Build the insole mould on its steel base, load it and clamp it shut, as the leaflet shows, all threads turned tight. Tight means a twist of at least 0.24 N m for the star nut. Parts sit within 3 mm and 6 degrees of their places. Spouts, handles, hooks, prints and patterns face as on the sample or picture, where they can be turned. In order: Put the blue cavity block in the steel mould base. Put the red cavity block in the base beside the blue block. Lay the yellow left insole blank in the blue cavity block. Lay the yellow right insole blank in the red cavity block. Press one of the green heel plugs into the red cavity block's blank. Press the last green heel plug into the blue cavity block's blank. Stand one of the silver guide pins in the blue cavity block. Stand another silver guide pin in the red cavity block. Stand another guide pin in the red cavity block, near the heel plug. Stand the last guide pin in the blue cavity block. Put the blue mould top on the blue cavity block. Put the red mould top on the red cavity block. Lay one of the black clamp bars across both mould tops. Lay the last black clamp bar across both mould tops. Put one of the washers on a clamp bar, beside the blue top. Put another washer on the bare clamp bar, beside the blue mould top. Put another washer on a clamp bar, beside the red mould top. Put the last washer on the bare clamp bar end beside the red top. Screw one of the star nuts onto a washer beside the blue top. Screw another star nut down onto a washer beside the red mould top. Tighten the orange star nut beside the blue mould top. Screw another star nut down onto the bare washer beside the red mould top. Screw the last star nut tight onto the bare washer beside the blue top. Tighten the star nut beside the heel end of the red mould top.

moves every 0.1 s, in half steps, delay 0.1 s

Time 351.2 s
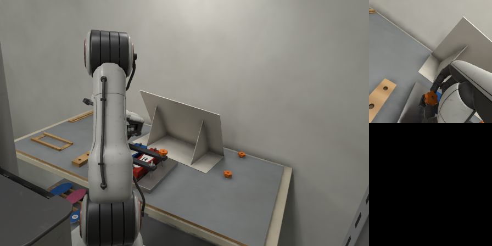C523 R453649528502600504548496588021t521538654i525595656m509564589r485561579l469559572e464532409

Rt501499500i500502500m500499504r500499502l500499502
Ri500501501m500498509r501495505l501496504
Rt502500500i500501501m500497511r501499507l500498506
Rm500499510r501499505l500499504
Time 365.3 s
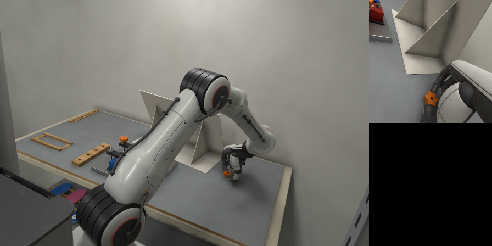C523 R569666507499600504474496596016t524540654i525591656m509562594r486557584l470557575e519549414

R492480492500498498500m500501496r499501497l500501498
R484460482
R464450461500496500500m500502498r500502498l499501499
R447456438500492502500
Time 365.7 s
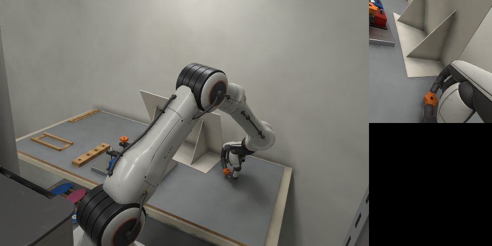C523 R563659501500600504471496596016t524540654i525591656m509564589r486559580l469559573e515543410

R435464427500488500500
R432472424500488500500r499502499
R430478424498488501500
R429480426497488503500
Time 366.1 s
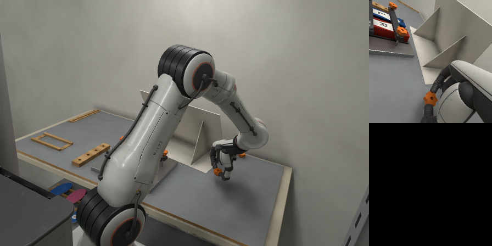C523 R550654487501600505464496593017t524540654i525591656m509564589r485561580l468559573e504533398

R421480432497486503500
R415478443497486503500
R404478463497488503500
R399478482498488501500
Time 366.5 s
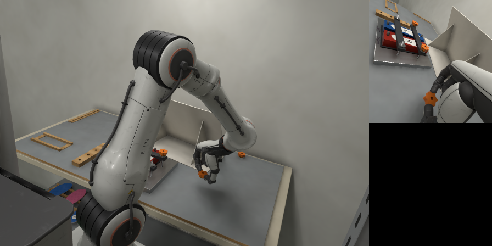C523 R530649476500600505455496589017t524540654i525591656m509564589r485561580l468559573e492526388

R399480501498486501500
R398480515498486501500
R401480526498488501500
R400480532499488504500
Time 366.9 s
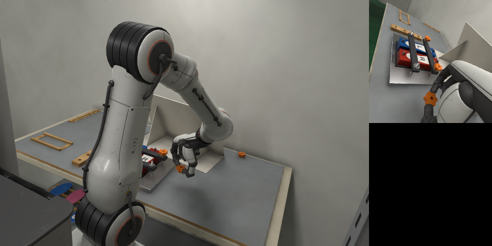C523 R511645479500600503448497585017t524540654i525591656m509564589r485561580l468559573e483524382

R402480532499488504500
R404482531501488502500
R422490527
R444498518501496502500
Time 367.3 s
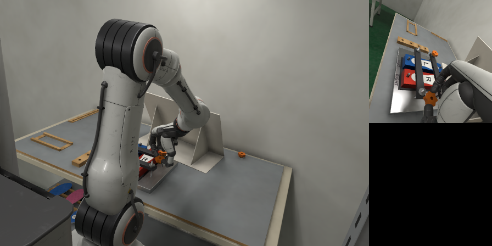C523 R491642486500600503442498581017t524540654i525591656m509564589r485561580l468559573e479524381

R473502508
hold
R500498500
hold
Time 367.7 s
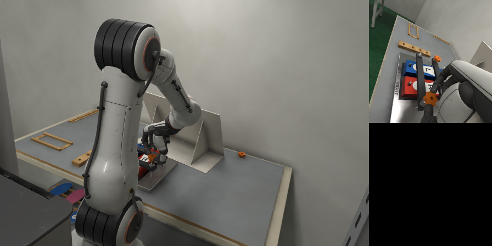C523 R488643487499600503441497581017t524540654i525591656m509564589r485561580l468559573e479524382

hold
R501500502501500502500
R503502505501500504500
R501506502
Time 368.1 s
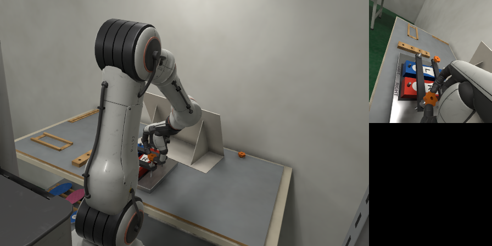C523 R488643488497600504441495581017t524540654i525591656m509564589r485561580l468559573e479524383

R500508498500500502500
R499508498
R500508498
R500508498
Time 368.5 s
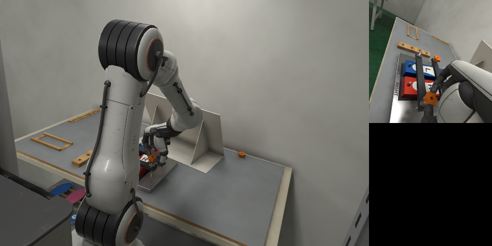C523 R488645488496600503441495581017t524540654i525591656m509564589r485561580l468559573e480524384

R500508498
R500508498
R500506498
R500504498
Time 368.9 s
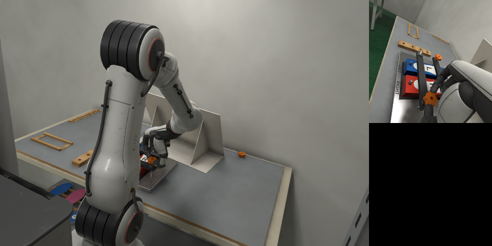C523 R488647488496600503441495581017t524540654i525590656m509564589r485561580l468559573e481524385

hold
R500498498
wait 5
R500500500
R500500500500500498500t501503500i501497499
R497500497501500496500t499500500i500501500
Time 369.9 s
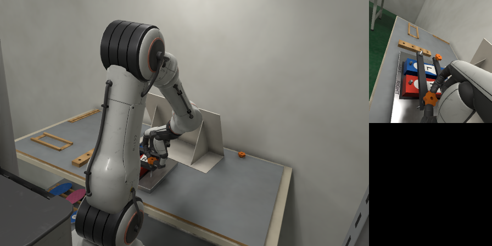C523 R488647488497600503441495581017t524540654i525590656m509564589r485561580l468559573e480524385

R479500485t500499500
R466502471t500499500i500502500
R482500465t501498500i500502500
R509498469i499505500m500498505r500498503l500499502
